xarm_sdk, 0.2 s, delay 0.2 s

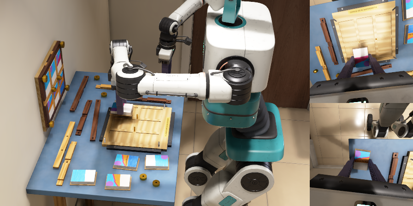R 292 -308 22, 0 0 -100, 13 99 0, 54. L 441 -36 67, 0 1 -100, 2 100 1, 54. Base. Camera 174 1424 1207, 8 -79 -60, -99 -11 1
right.set_servo_cartesian([291.5, -307.8, 22.3, 179.9, 0.2, 172.4])
right.set_gripper_position(357)
left.set_servo_cartesian([441.0, -35.8, 67.3, 179.6, -0.3, 178.8])
left.set_gripper_position(357)
base.move(0.0, 0.0, 0.0)

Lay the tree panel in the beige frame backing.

right.set_servo_cartesian([291.4, -307.7, 21.9, 179.9, 0.2, 172.4])
right.set_gripper_position(292)
left.set_servo_cartesian([431.3, -73.2, 64.0, 180.2, -0.2, 180.2])
left.set_gripper_position(292)
